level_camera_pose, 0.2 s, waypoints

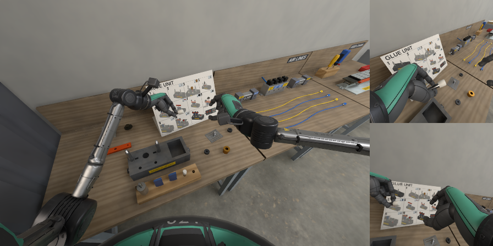R 102 347 385, -43 77 48, 10 -49 87, 22, tips 15 21 124, 15 73 126, 6 43 74, -10 40 66, -21 39 60. L -46 391 421, 61 79 -6, -8 -2 -100, 2, tips 15 -34 124, 16 -57 126, 6 -45 67, -10 -42 59, -22 -41 54. Base. Head -2 47. Camera 656, 0 74 68, 100 0 0
R526587346457577548510451587022t500500500i500500500m500500500r500500500l500500500 L488598355561579494492498400002t500500500i500500500m500500500r500500500l500500500 B500500500 E500500

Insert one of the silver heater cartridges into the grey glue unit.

R523586347451576543519461590020t500503499i500496499m500500499r500500499l501500500 L488598355561579494492498400000t500494499i501506498m500500499l501500499
